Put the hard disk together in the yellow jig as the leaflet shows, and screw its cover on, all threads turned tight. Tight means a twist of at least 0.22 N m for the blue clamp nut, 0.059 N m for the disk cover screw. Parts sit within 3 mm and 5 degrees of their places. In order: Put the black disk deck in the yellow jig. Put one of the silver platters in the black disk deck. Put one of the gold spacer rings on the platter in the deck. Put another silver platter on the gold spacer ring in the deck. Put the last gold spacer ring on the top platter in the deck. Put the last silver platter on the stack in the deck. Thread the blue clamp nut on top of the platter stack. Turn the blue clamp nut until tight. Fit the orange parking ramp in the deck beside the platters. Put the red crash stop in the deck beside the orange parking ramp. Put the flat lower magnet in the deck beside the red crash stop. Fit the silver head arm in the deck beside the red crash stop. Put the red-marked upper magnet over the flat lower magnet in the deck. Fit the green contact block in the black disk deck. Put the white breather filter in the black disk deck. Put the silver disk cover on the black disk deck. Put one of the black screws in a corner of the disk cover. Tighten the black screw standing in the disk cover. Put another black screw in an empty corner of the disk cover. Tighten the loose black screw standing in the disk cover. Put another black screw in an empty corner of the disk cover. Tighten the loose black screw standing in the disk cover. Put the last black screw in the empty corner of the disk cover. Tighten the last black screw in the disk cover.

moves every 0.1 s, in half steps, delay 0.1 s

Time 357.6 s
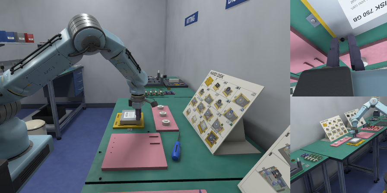C517 R493586447500600499530501596016e457488391

R500506500
R500504500
hold
R500502500
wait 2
R501500503500500500493
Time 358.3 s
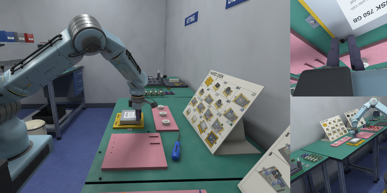C517 R493586447500600499531501595016e457488391

R502498505500500500492
R502498505500500500487
hold
hold
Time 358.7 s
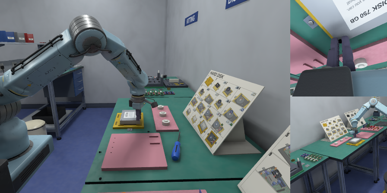C517 R494586448500600499531501595006e457488391

R500498500500504500500
R498500499500528500500
R497502501500558500500
R497502501499584502500e483480532
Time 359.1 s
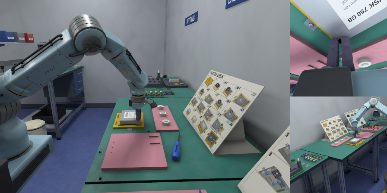C517 R494586448500600499544501590005e457488392

R497502501499600502500
R497502501500608500500
R497502501500610500500
R499504502497612501500
